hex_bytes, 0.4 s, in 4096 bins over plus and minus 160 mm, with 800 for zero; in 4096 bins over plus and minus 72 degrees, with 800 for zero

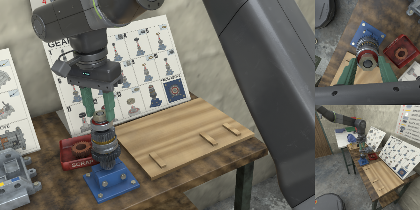R -151 410 695, 0 100 0, -90 0 43, 42. Camera 614, -3 50 87, 100 6 0

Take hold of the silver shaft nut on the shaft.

7FF8027FC7FC7FE2DE9DF
